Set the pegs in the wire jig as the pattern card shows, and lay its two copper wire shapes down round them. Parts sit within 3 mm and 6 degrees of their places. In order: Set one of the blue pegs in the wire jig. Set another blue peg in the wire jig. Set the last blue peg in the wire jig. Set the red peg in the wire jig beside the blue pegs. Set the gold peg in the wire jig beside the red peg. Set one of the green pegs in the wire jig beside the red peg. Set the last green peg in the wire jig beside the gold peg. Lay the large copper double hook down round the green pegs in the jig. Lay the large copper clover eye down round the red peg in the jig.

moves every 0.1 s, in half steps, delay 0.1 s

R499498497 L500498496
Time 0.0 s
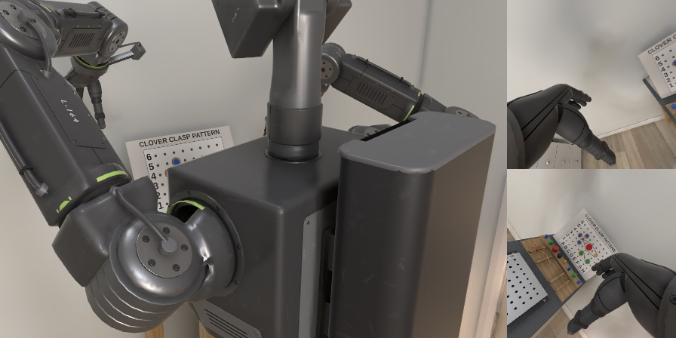C520 R520586527500600500425500566081t513490603i518589604m503590605r489590602l476588586e601573488 L422565488500600500575500434080t513510603i518411604m503410605r489410602l476412586e430519396

B499498500
B497492499
B495483497
B492474495
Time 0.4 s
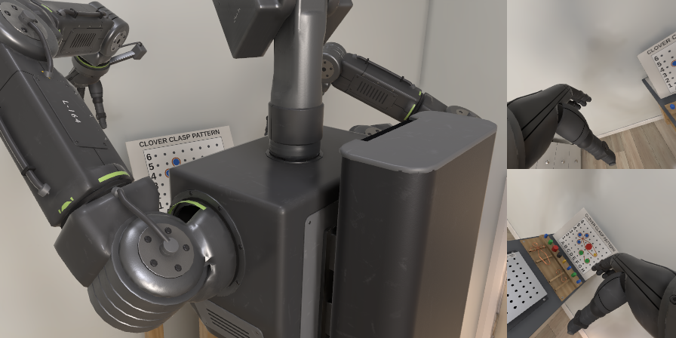C520 R521585528500600500425500566081t513490603i518589604m503590605r489590602l476588586e602573489 L423565488500600500575500434080t513510603i518411604m503410605r489410602l476412586e431519396

B489466494
B486459493
B484452491
B482447490
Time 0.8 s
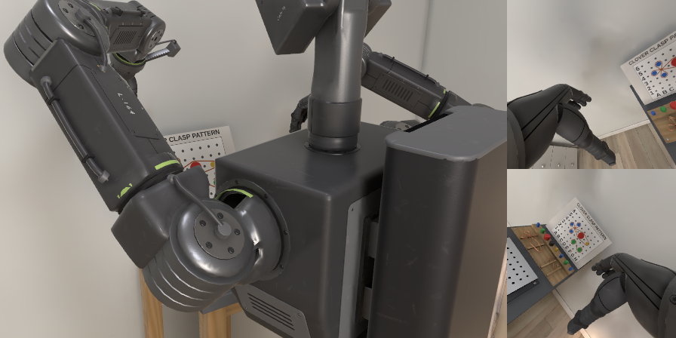C520 R538586536500600500427500568081t513490603i518589604m503590605r489590602l476588586e616573494 L439565499500600500573500432080t513510603i518411604m503410605r489410602l476412586e443519405

B481443490
B480440490
B479438489
B479437489
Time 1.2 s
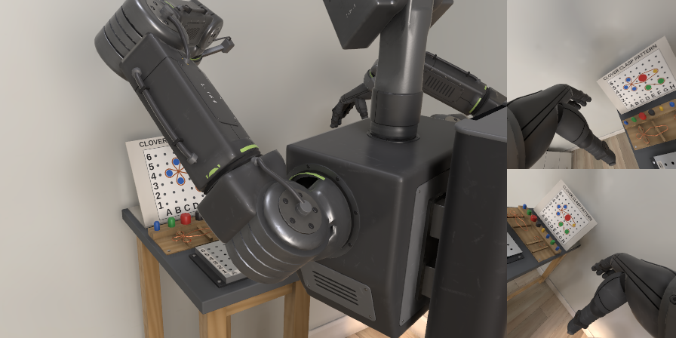C520 R565586548500600500429500570081t513490603i518589604m503590605r489590602l476588586e641573504 L465565514500600500571500430080t513510603i518411604m503410605r489410602l476412586e465519420

B479438489
R500498496 B480440489
B481443490
L498500496 B483448491
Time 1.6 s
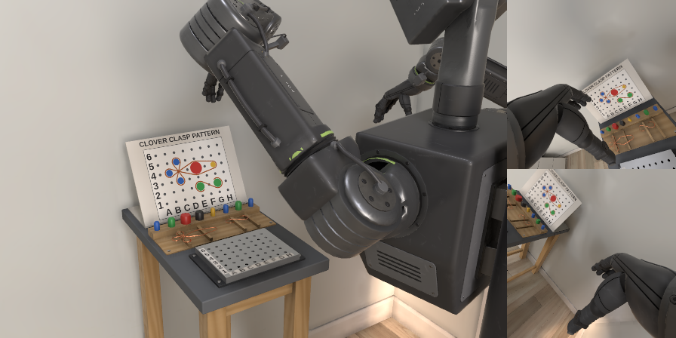C520 R594586560500600500431500572081t513490603i518589604m503590605r489590602l476588586e668573513 L493565529500600500569500428080t513510603i518411604m503410605r489410602l476412586e490519435

B484453492
B486460493
B489467494
B492475495
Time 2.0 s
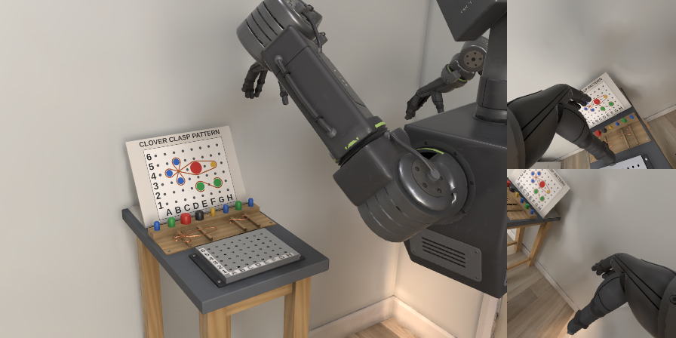C520 R615586568500600500433500574081t513490603i518589604m503590605r489590602l476588586e690573520 L513565539500600500567500426080t513510603i518411604m503410605r489410602l476412586e510520446

B495483497
B498492499
hold
hold
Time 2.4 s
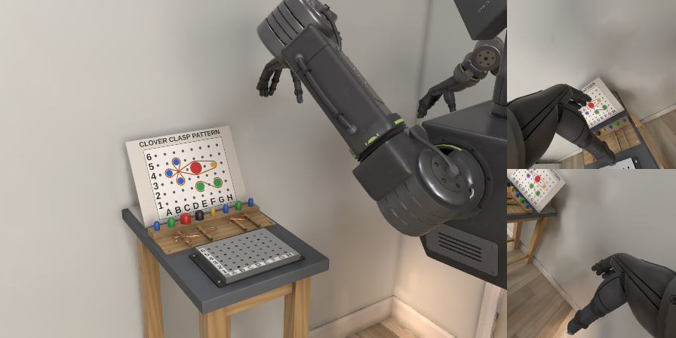C520 R622586571500600500433500574081t513490603i518589604m503590605r489590602l476588586e698573523 L520565543500600500567500426080t513510603i518411604m503410605r489410602l476412586e517520450

hold
hold
hold
hold
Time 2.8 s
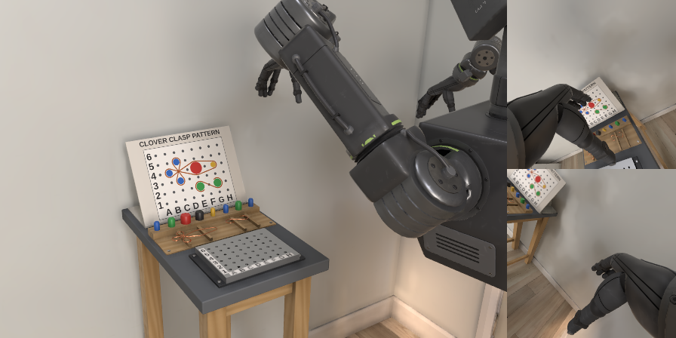C520 R621586570500600500433500574081t513490603i518589604m503590605r489590602l476588586e698573523 L519565543500600500567500426080t513510603i518411604m503410605r489410602l476412586e517520450

hold
hold
hold
hold
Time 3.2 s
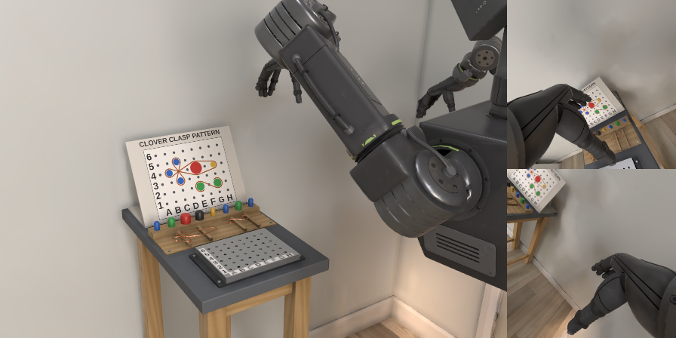C520 R621586570500600500433500574081t513490603i518589604m503590605r489590602l476588586e698573523 L519565543500600500567500426080t513510603i518411604m503410605r489410602l476412586e517520450

hold
hold
Li501500500r500513501l500504502
Li502500500m501500500r500537494l502524506
Lm502500500r502552471l505549493
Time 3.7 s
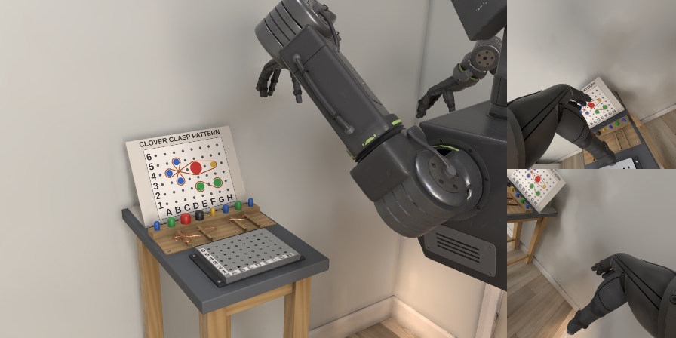C520 R621586570500600500433500574081t513490603i518589604m503590605r489590602l476588586e698573523 L519565543500600500567500426080t513510603i518411604m503410605r489418603l477415587e517520450

Lr502540456l506549469
Ll504527462
Lr501503484l501505474
Ll500499489
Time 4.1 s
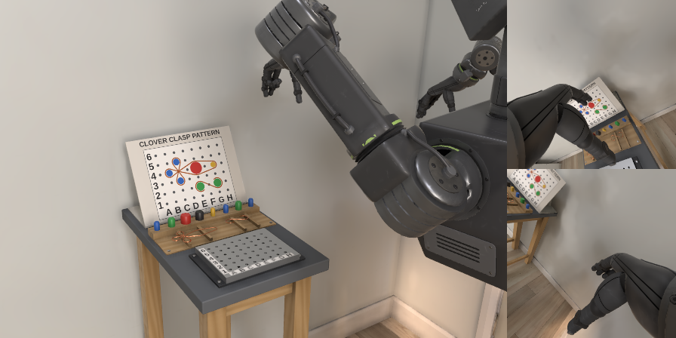C520 R621586570500600500433500574081t513490603i518589604m503590605r489590602l476588586e698573523 L519565543500600500567500426080t513510603i520411604m505410605r491467560l482468557e517520450

Lt500499500i500504501m500502500r500500496l500500495
L496510500t500493501i500510501m500507500
L493522505500502500500t500488501i500514501m500512500
L485546510500504500500t500485501i500512500m500512500
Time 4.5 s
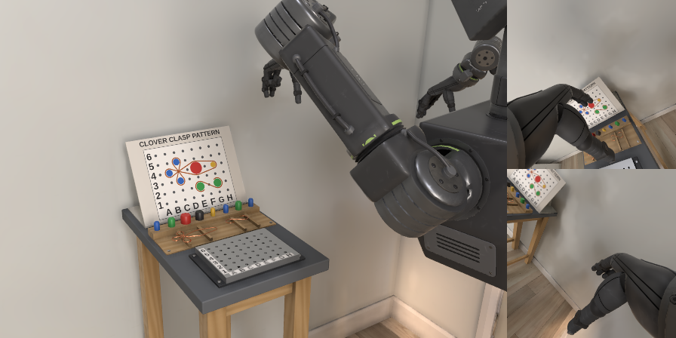C520 R621586570500600500433500574081t513490603i518589604m503590605r489590602l476588586e698573523 L519566543500600500567500426076t513506604i520419606m505415605r492467556l482467550e517520450

L478566517500506500500t500487500i500511500m500512500
L473590523500506500500t500488500i500511500m500512500
L468604528502508501500t500487500i500511500m500512500
L466614531502508501500t500487500i500511500m500512500
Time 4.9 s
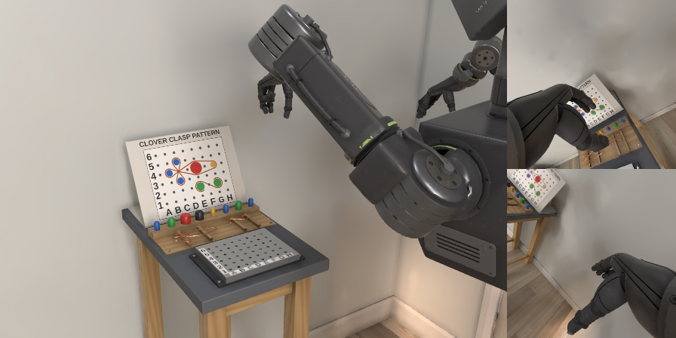C520 R621586570500600500433500574081t513490603i518589604m503590605r489590602l476588586e698573523 L516577546500600499565499424044t513490605i520434606m505431605r492467556l482467550e514525453

L463616532503510499500i500506500m500507500
L463618532501510498500t500497500i500504500m500505500
L463618532502510501500i500502500m500502500e478596534
L463620532502508501500t501490497i500507498m500506498r500499498l500500499e483604534
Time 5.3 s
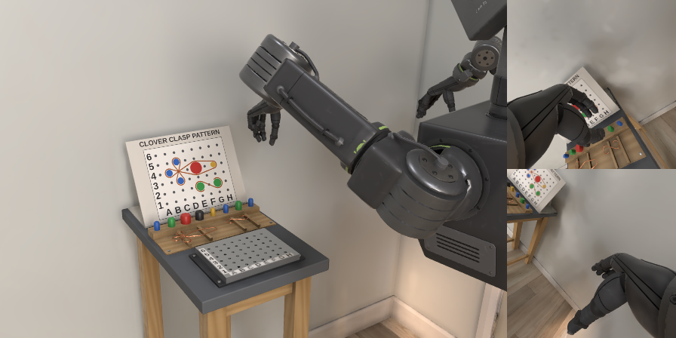C520 R621586570500600500433500574081t513490603i518589604m503590605r489590602l476588586e698573523 L510597552500600499560499420025t513480605i520442606m505441605r492467556l482467550e511536459

L463620532502508501500t500499500i500501500m500501500r500499500l501500500e493602533
L467618529502508501500i500499500m500501500
L469614526502508501500t499504501m500499501r500500501l500500501
L477602519502508501500
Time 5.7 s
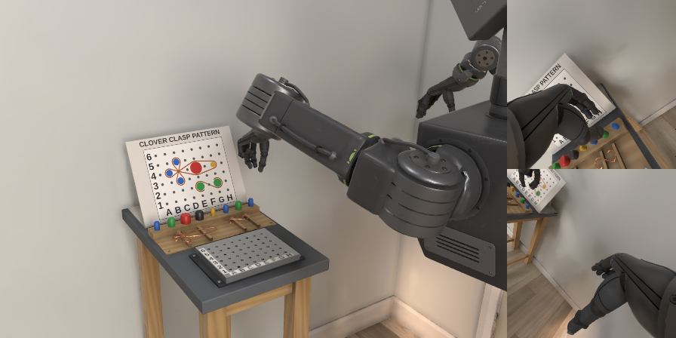C520 R621586570500600500433500574081t513490603i518589604m503590605r489590602l476588586e698573523 L504617558500600499556499417021t513478604i520444605m505443605r492466556l482467550e509553464

L483586513
L490566506503504499500
L495546501
L498526499502502501500
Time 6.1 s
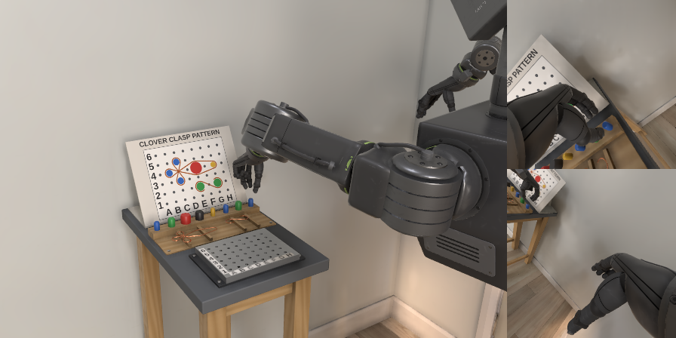C520 R621586570500600500433500574081t513490603i518589604m503590605r489590602l476588586e698573523 L501631560500600499553499415023t513479604i520443605m505443605r492466556l482467550e511565467

L501512498
hold
hold
hold
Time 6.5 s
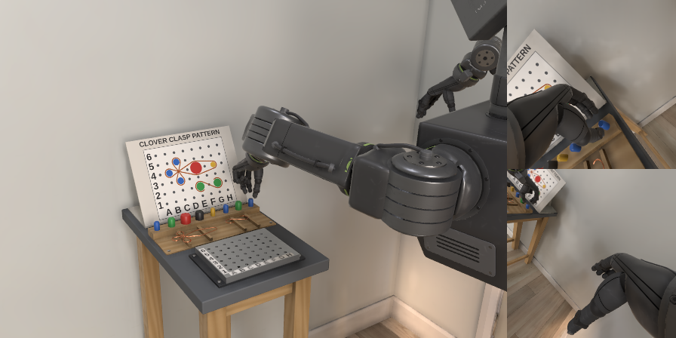C520 R621586570500600500433500574081t513490603i518589604m503590605r489590602l476588586e698573523 L501634561500600500553500415023t513479604i520443605m505443605r492466556l482467550e511567468

hold
hold
L499496495
L500496493
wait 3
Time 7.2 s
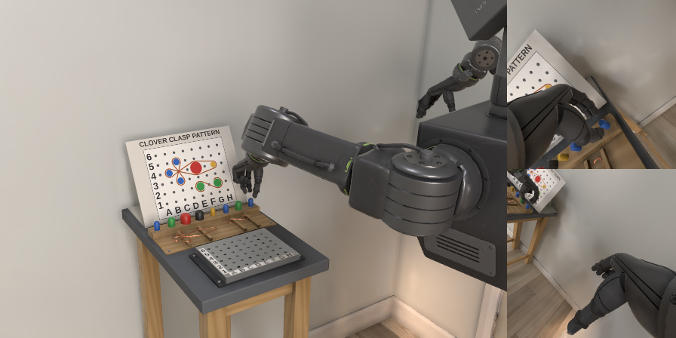C520 R621586570500600500433500574081t513490603i518589604m503590605r489590602l476588586e698573523 L501633560500600500553500415023t513479604i520443605m505443605r492466556l482467550e511567468

L498506499
L500516500
L500524500
L500528500t500497500i500502500m500503500
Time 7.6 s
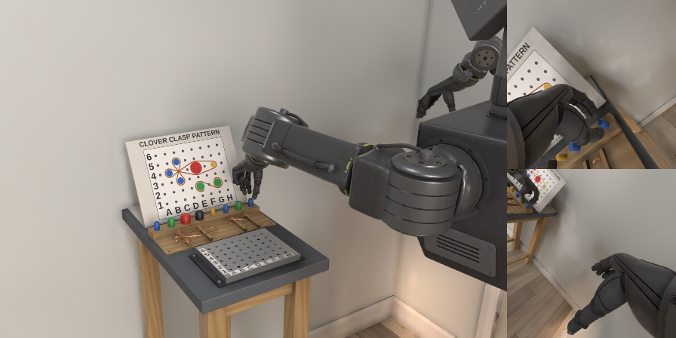C520 R621586570500600500433500574081t513490603i518589604m503590605r489590602l476588586e698573523 L501635560500600500553500415023t513479604i520443605m505443605r492466556l482467550e511568468

L498526499t500495500i500504500m500505500
L501520498t500495500i500504500m500505500
L499512497t500495500i500505500m500505500
Lt500496500i500505500m500505500
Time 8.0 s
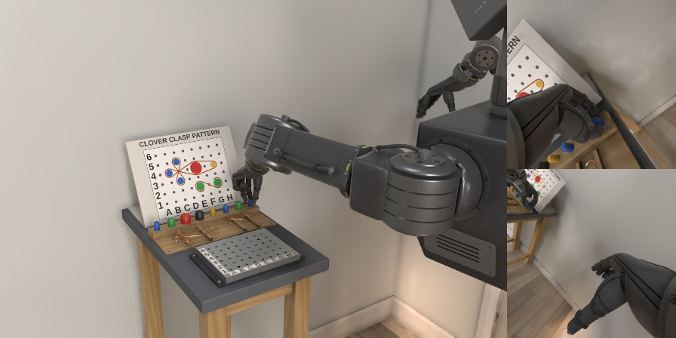C520 R621586570500600500433500574081t513490603i518589604m503590605r489590602l476588586e698573523 L501639561500600500553500415014t513474604i520447605m505448605r492466556l482467550e512571469

Lt500496500i500505500m500505500
Lt500501500i500505500m500506500
Lt500496499i500501499m500502499
Lt501490497i499502499m500502498r500500498l501500498
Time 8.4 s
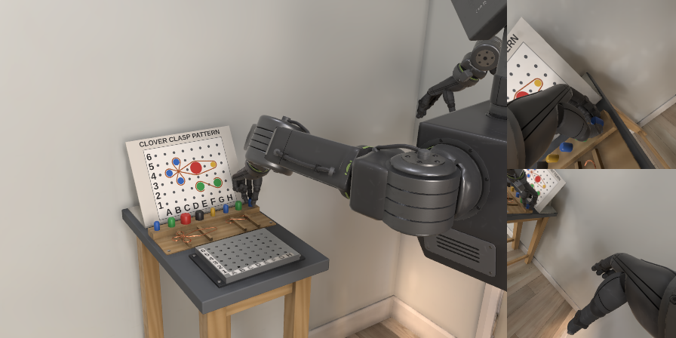C520 R621586570500600500433500574081t513490603i518589604m503590605r489590602l476588586e698573523 L501640561500600500553500415009t513474605i520452606m505453606r492466556l482467550e512572469

Lt501487496i499502498m500502497
Lt501491497m500503498r500500497
L502490497i499505498m500505498l501500498
L500476496r500500498
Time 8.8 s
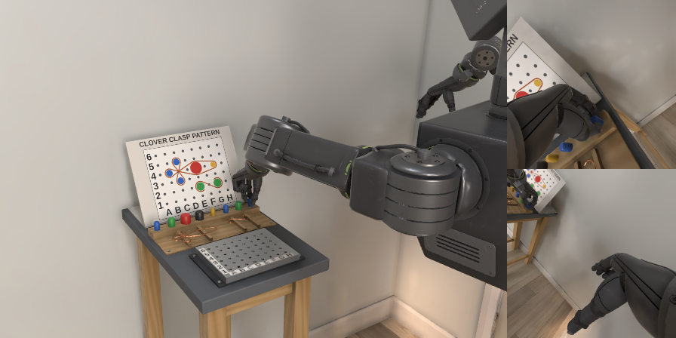C520 R621586570500600500433500574081t513490603i518589604m503590605r489590602l476588586e698573523 L501640561500600500553500415007t513471604i520450605m505451605r492466553l483467548e512572469

L499458486r500500498l500500498
L497442466
L494444434r500500498l500500498
L488458401t500490497r500500498e420448419
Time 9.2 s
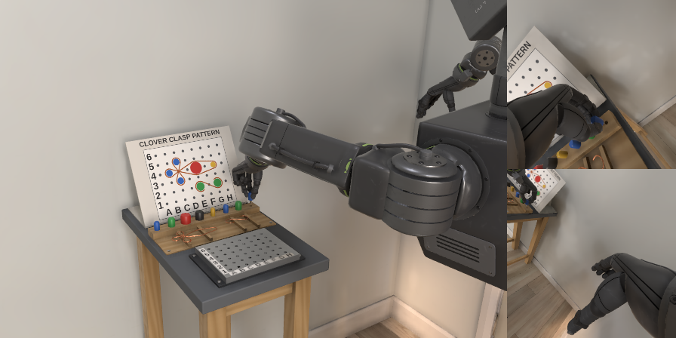C520 R621586571500600500433500574081t513490603i518589604m503590605r489590602l476588586e698573523 L500633558500600500553500415007t513471604i520451605m506452605r492466551l482467546e509567467

L486476376t500489497i499506499m499505498r500500498l500499498
L486488365t501488497r500499498
L486494360499500497500i499506498
L486498360t501489496m500506497r500499499l500499499
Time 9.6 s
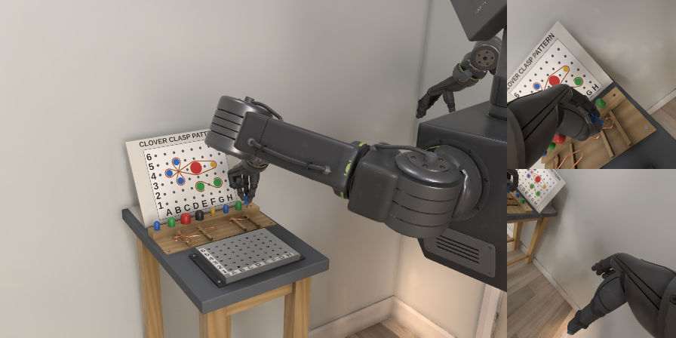C520 R621586570500600500433500574081t513490603i518589604m503590605r489590602l476588586e698573523 L498629539499600501553501415006t513470604i520451606m505452605r492466549l482466544e496559452

L486500360e448478386
L486500360
L488502361r499499499
L488504366
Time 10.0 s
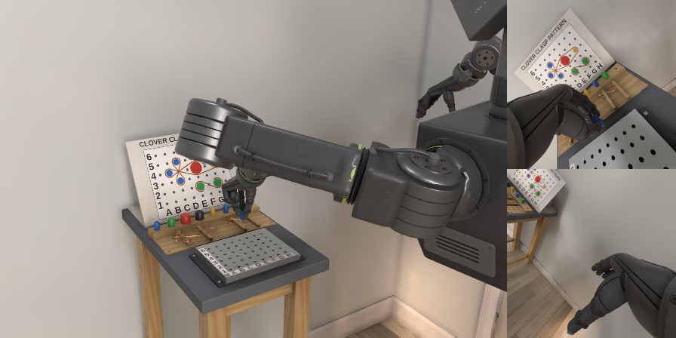C520 R621586570500600500433500574081t513490603i518589604m503590605r489590602l476588586e698573523 L496629516500600501553501415006t513471604i520451605m505452605r492465548l482465543e486555432

L490512378
L490522397
L494530427
L496534456e493530464
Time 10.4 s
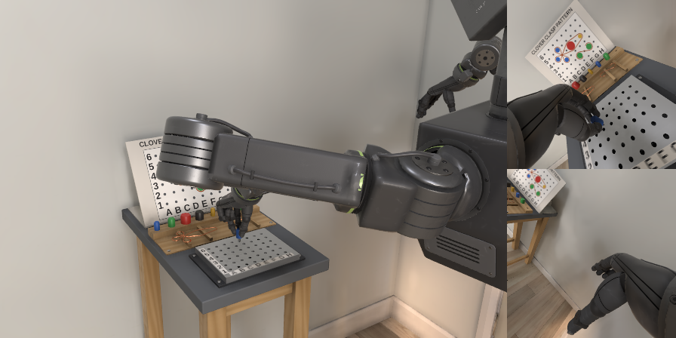C520 R621586570500600500433500574081t513490603i518589604m503590605r489590602l476588586e698573523 L494631497500600501553501415006t513471604i520451605m505452605r491464547l482465543e482557413

L499528478e496528484
hold
hold
L501500498
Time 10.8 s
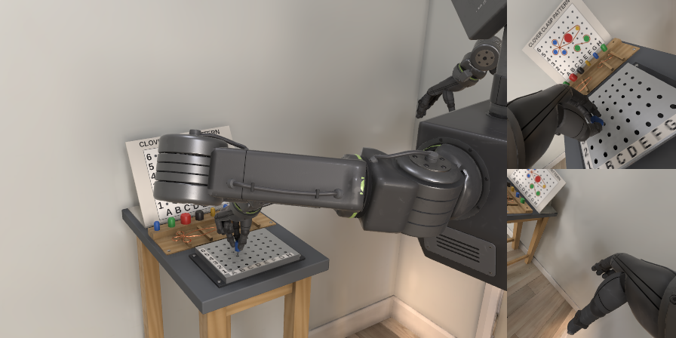C520 R621586570500600500433500574081t513490603i518589604m503590605r489590602l476588586e698573522 L494635494500600500553500415006t513471604i520451605m505452605r491464547l482465543e481561408

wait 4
L500500500
hold
hold
hold
L499500497
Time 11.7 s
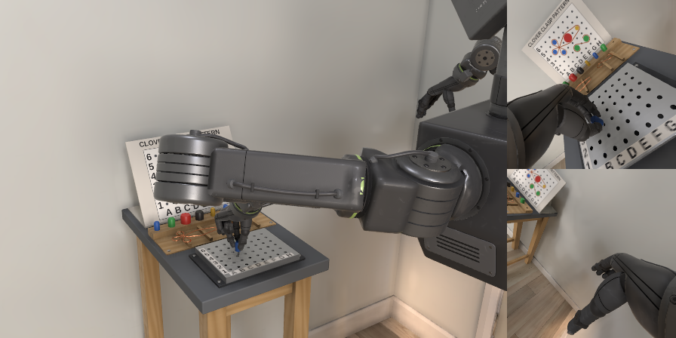C520 R621586570500600500433500574081t513490603i518589604m503590605r489590602l476588586e698573522 L494636494500600500553500415006t513471604i520451605m505452605r491464547l482465543e481561409

L498502499
L497506498
L497510498
L498512499
L499512497
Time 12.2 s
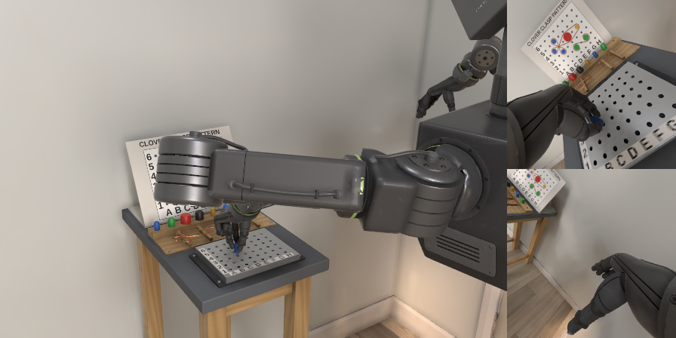C520 R621586570500600500433500574081t513490603i518589604m503590605r489590602l476588586e698573522 L493637494500600500553500415006t513471604i520451605m505452605r491464547l482465543e481562409

L501512498
L501512498
L501510498
L499508497
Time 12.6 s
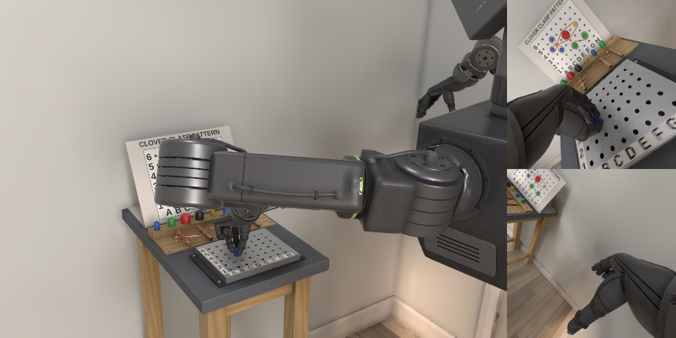C520 R621586570500600500433500574081t513490603i518589604m503590605r489590602l476588586e698573522 L493639494500600500553500415006t513471604i520451605m505452605r491464547l482465543e481563409

hold
L499502497
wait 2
Lt500494498i500503499m500502499
Lt500499500i500500501m500500501
Lt500501500i500499500m500499500
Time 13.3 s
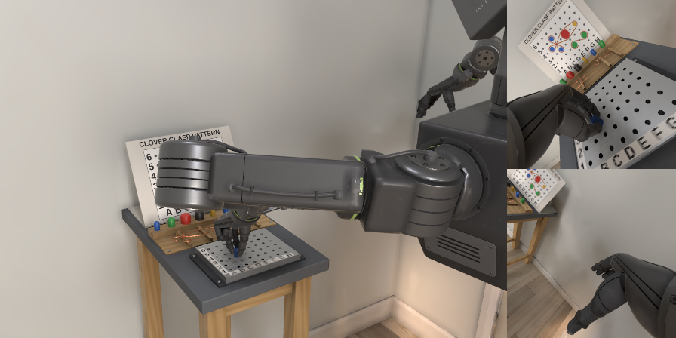C520 R621586570500600500433500574081t513490603i518589604m503590605r489590602l476588586e698573523 L493640494500600500553500415007t513471604i520451605m505452605r491464547l482465543e481564410

Lt500502500i500498500m500498500
Li500498499m500498499
Lt500502500i500497500m500497500
Lt500502500
Lm500497500r500500501l500500501
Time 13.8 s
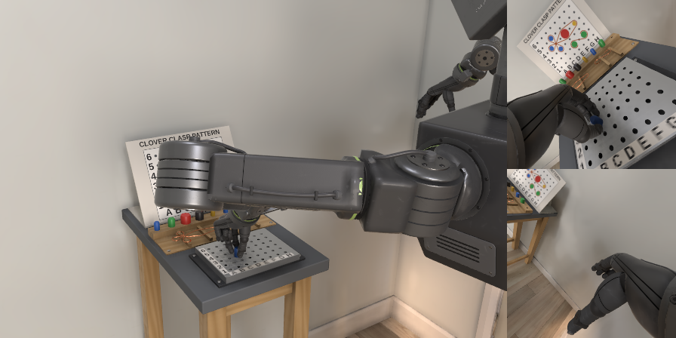C520 R621586570500600500433500574081t513490603i518589604m503590605r489590602l476588586e698573523 L493640494500600500553500415013t513474604i520447605m505449605r491464547l482465543e481564410

L501490498m500498500r500501505l500502504
L501476498i500499500l500501503
L490462506t500503500i500496500m500496500r500501502
L468454519r500500502l500500501
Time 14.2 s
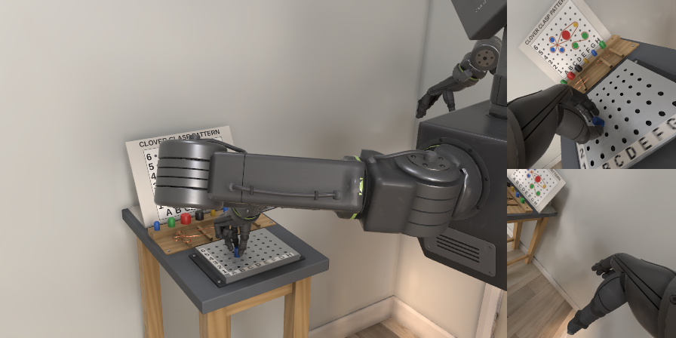C520 R621586570500600500433500574081t513490603i518589604m503590605r489590602l476588586e698573522 L493638494500600500553500415016t513475604i520446605m505446605r491466552l482467546e481563409

L439458536t500503500l500500501e504470516
L413470554r500500503
L395484566l501500501
L387492571l501500501
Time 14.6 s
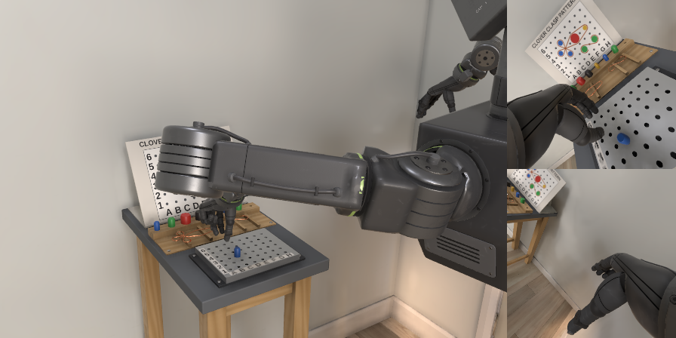C520 R621586570500600500433500574081t513490603i518589604m503590605r489590602l476588586e698573523 L483632501501600500553499415022t512478604i520443605m505443605r491466554l481466547e481559411

L384496572r500500501l501500501
L384498572l500500501e512512574
L387498571l500500501e516520583
L387498571l500500501
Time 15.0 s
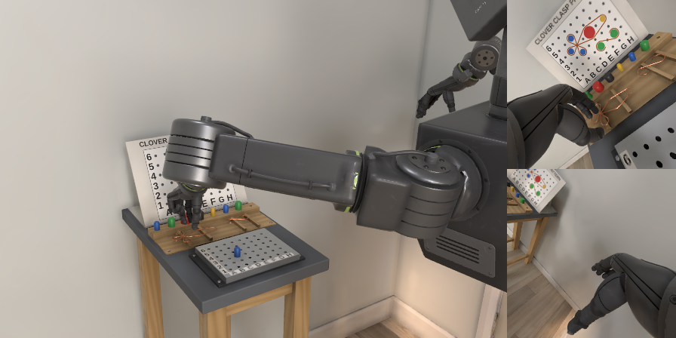C520 R621586570500600500433500574081t513490603i518589604m503590605r489590602l476588586e698573523 L464632513501600499553499415023t512478604i520443605m505443605r491466555l482467549e483560421

L398500563
L411504554
L433508540
L457514526
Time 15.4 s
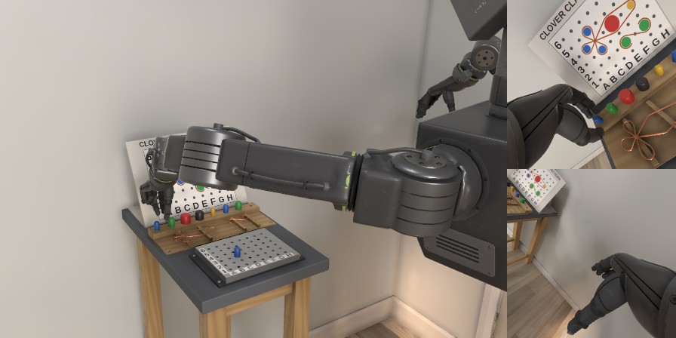C520 R621586570500600500433500574081t513490603i518589604m503590605r489590602l476588586e698573522 L448632524501600500553499415023t512478604i520443605m505443605r491466555l482467549e486566435

L477516512
hold
hold
hold
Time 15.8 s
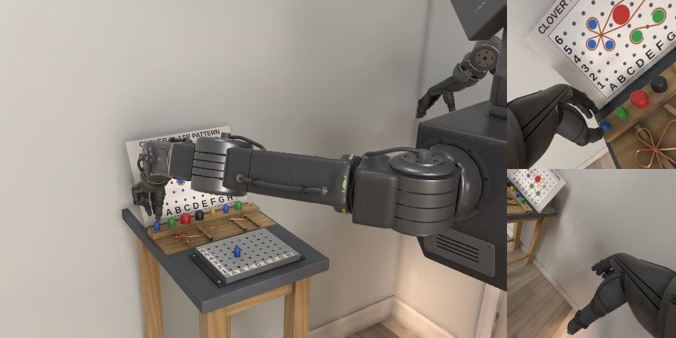C520 R621586570500600500433500574081t513490603i518589604m503590605r489590602l476588586e698573522 L443634526501600500553499415023t512478604i520443605m505443605r491466555l482467549e489572442

hold
L502508497
L505518496
L505526496
L505528496501500503500t500498500i500503500m500502500l501501501
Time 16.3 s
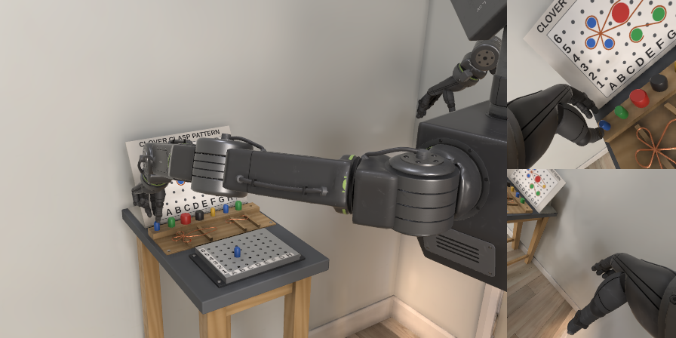C520 R621586570500600500433500574081t513490603i518589604m503590605r489590602l476588586e698573522 L443635526500600500553500415023t512478604i520443605m505443605r491466555l482467549e489573442

L504524498t500496500i500506500m500504500
L502518497t500496500m500504500
L502512497t500496500i500506500m500504500
Lt500497500i500506500m500504500
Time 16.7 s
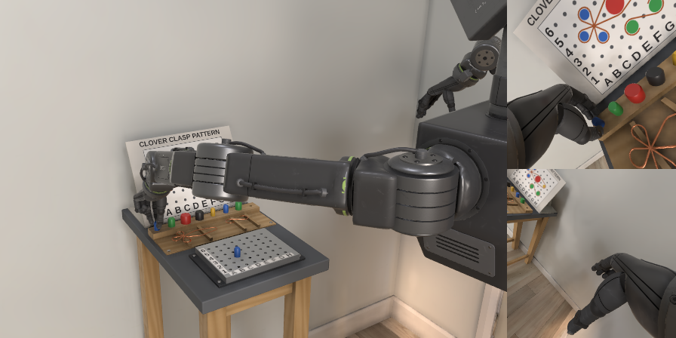C520 R621586570500600500433500574081t513490603i518589604m503590605r489590602l476588586e698573522 L444639526499600500553501415015t513475604i520448606m505446605r491466555l482468550e490575442

Lt500497500i500506500m500504500
Lt500496500i500507499m500504500
Lt500501500i499501499m500505500
Lm500503500
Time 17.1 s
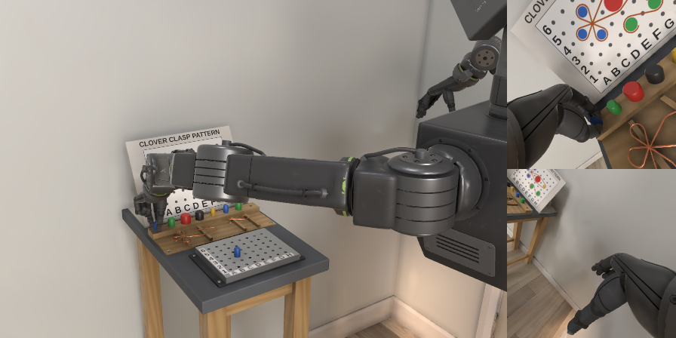C520 R621586570500600500433500574081t513490603i518589604m503590605r489590602l476588586e698573522 L444640526499600500553501415008t512473605i521453606m505451605r491466555l482468550e490575442

Lt501494498i499504499m500501499l500500499
Lt501488497i499507498m500501498r500500498l500500498
Lt501489497
Lt501491498m500503499r500500498l501500498
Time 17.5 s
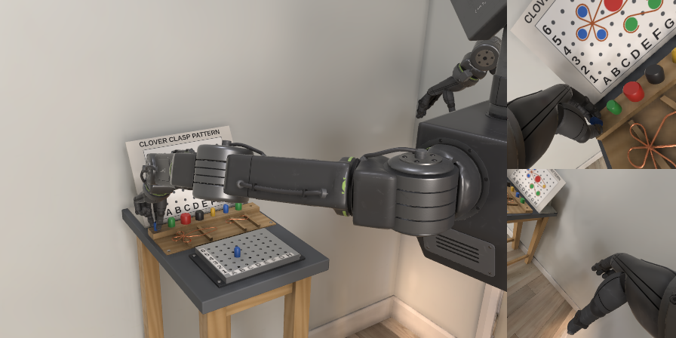C520 R621586570500600500433500574081t513490603i518589604m503590605r489590602l476588586e698573522 L444640526499600500553501415007t512473604i521454606m505451605r491466555l482467549e490575442

Lr500500498l501500498
L502498497r500500498
Lm499504498r500500498l500500498
hold
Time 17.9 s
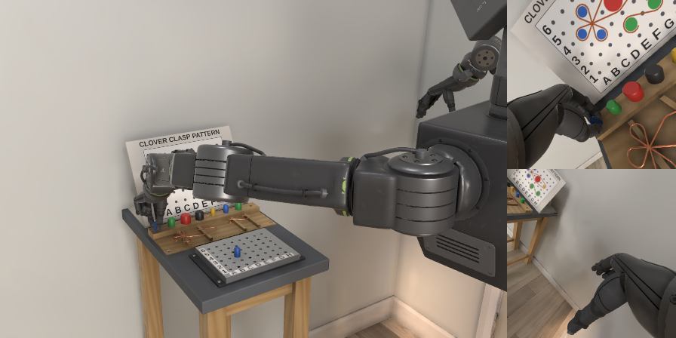C520 R621586570500600500433500574081t513490603i518589604m503590605r489590602l476588586e698573522 L444640526499600500553501415006t512472604i521454605m506451605r492466552l483467547e490575442

Lt502491497r500500498l500500498
hold
Lr500500498l500499498
L500490496
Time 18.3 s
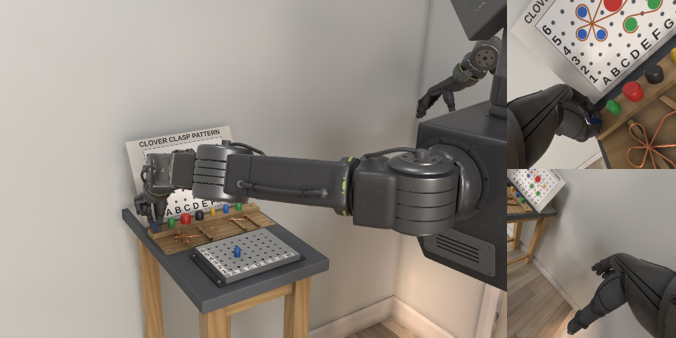C520 R621586570500600500433500574081t513490603i518589604m503590605r489590602l476588586e698573522 L444640526499600500553501415006t512472604i521454605m505452605r492466550l482467545e490575442

L500476496
L508458491r500499499l500499499
Re499496502 L523444481e483448469
L545444466e475432448
